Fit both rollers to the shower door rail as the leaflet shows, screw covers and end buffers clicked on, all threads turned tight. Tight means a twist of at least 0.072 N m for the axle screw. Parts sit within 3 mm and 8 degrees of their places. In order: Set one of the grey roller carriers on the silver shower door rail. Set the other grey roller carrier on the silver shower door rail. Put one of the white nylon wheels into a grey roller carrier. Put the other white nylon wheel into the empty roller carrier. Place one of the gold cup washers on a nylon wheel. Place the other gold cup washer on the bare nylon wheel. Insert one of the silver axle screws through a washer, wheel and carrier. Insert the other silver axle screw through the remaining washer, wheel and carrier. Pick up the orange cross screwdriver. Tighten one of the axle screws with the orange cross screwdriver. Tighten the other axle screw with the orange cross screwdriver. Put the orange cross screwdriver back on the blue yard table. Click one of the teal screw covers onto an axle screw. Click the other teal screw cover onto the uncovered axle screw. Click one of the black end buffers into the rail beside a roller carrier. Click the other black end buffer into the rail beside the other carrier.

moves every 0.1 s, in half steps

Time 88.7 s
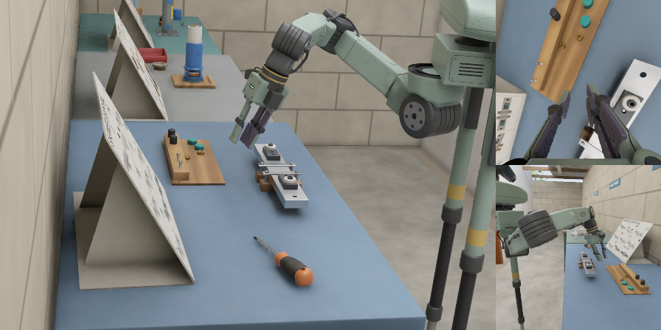C520 R505648698460591500580535549027e563601782

R451514574481540521500
R458514561483534518500
R467514550487526515500
R471514543488522514500
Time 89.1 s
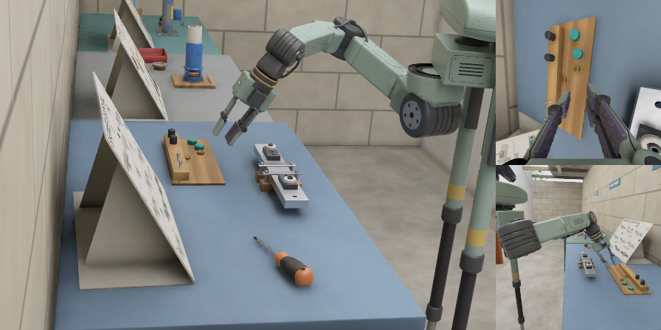C520 R496651712448585501583551523027e571607791

R474518538489520512500
R481522530491516508500
R488522516494508506500
R496516507496504502500
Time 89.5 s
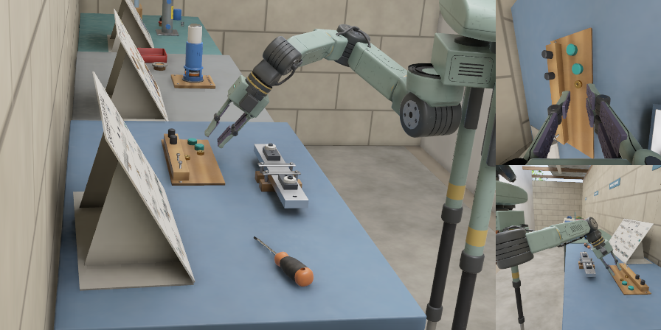C520 R491655718442582501581557510027e575612794

R499508502
hold
hold
hold
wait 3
